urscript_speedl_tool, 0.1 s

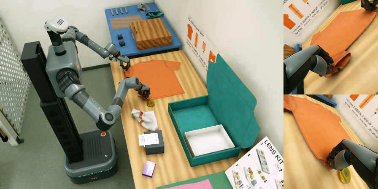R -65 1188 1233, -6 100 -4, 72 7 69, 0, tips 16 47 120, 24 53 123, 6 56 124, -13 51 121. L -210 1169 1548, -5 100 0, -100 -5 -1, 0, tips 16 -44 121, 24 -56 124, 6 -55 124, -13 -51 121. Base. Camera 1214, -4 69 72, 100 6 0

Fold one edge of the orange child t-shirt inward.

speedl(in_tool([-0.009, 0.006, -0.035, 0.19, 0.02, 0.28]), a=5) # right
rq_move(255) # right
set_thumb([0.000, 0.000, 0.000]) # right
set_index([0.000, 0.000, 0.000]) # right
set_middle([0.000, 0.000, 0.000]) # right
set_ring([0.000, 0.000, 0.000]) # right
speedl(in_tool([-0.012, -0.045, -0.085, -0.17, 0.04, -0.08]), a=5) # left
rq_move(255) # left
set_thumb([0.000, 0.000, 0.000]) # left
set_index([0.000, 0.000, 0.000]) # left
set_middle([0.000, 0.000, 0.000]) # left
set_ring([0.000, 0.000, 0.000]) # left
set_base([0.000, 0.000, 0.00])
